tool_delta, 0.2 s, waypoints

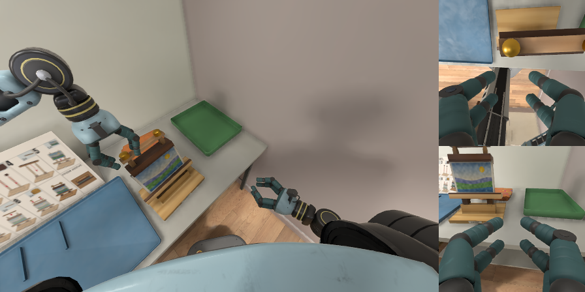R 142 532 199, -78 21 59, 61 0 80, 22, tips 19 -19 131, 19 19 131, -19 19 131, -19 -19 131. L -264 342 218, 15 98 -15, 68 1 74, 43, tips 19 30 131, 19 -29 131, -19 -28 131, -19 29 131. Base. Camera 697, 0 81 59, 100 0 0

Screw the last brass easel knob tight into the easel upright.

R500500500500500500499t500500500i500500501m500501499r500501500 L441497492500499500499t500500500i500501500m500500500r500500500 B500500501
